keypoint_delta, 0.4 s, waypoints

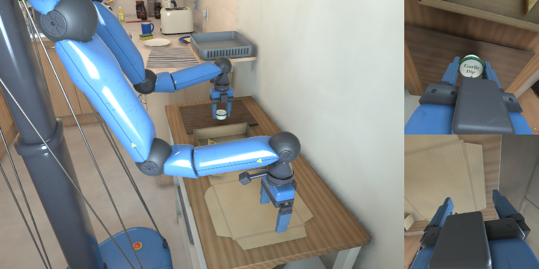R 188 636 577, 0 100 0, 23 0 -97, 94. L 78 659 1182, 0 100 0, -97 0 -23, 55. Base. Camera 717, -1 54 84, 100 1 0

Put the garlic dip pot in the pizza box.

R500500500 L516474443508499501492500498 B500500500
